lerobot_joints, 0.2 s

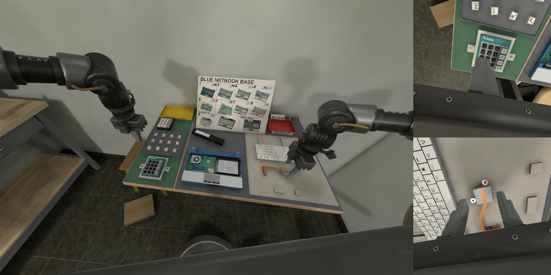R joints 98 65 -114 121 -74 -6 65, 401 -417 59, 0 0 -100, -98 18 0, 46. L joints 115 26 -124 99 -64 19 -34, 549 237 166, 0 0 -100, -25 -97 0, 0. Torso joints 763. Base. Camera 129 -9 608, 67 -7 -74, -11 -99 0
{"right_j1.pos": 98.0, "right_j2.pos": 64.5, "right_j3.pos": -114.2, "right_j4.pos": 121.0, "right_j5.pos": -73.6, "right_j6.pos": -5.8, "right_j7.pos": 65.2, "right_grip.pos": 42, "left_j1.pos": 115.2, "left_j2.pos": 26.1, "left_j3.pos": -124.3, "left_j4.pos": 98.5, "left_j5.pos": -64.4, "left_j6.pos": 19.0, "left_j7.pos": -34.4, "left_grip.pos": 0, "t1.pos": 763.3, "forward.pos": 0.0, "left.pos": 0.0, "turn_left.pos": 0.0}

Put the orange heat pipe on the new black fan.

{"right_j1.pos": 96.0, "right_j2.pos": 64.3, "right_j3.pos": -114.5, "right_j4.pos": 120.0, "right_j5.pos": -72.0, "right_j6.pos": -7.3, "right_j7.pos": 64.2, "right_grip.pos": 42, "left_j1.pos": 115.2, "left_j2.pos": 26.0, "left_j3.pos": -124.3, "left_j4.pos": 98.4, "left_j5.pos": -64.5, "left_j6.pos": 19.0, "left_j7.pos": -34.5, "left_grip.pos": 1, "t1.pos": 763.2, "forward.pos": 0.0, "left.pos": 0.0, "turn_left.pos": 0.0}
